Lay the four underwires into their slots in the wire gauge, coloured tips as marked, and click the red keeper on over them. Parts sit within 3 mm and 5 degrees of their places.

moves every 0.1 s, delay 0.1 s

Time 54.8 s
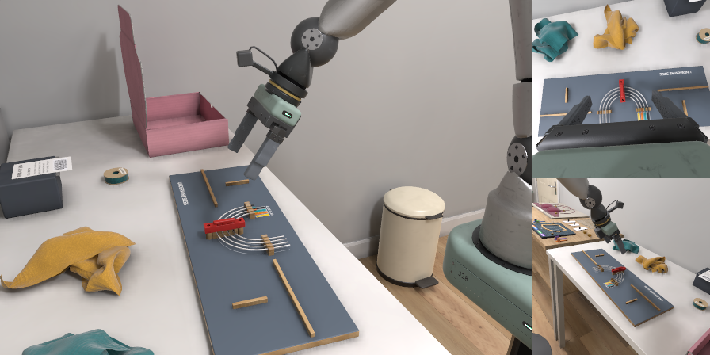C526 R488581436447583484471500596110e593481446

done
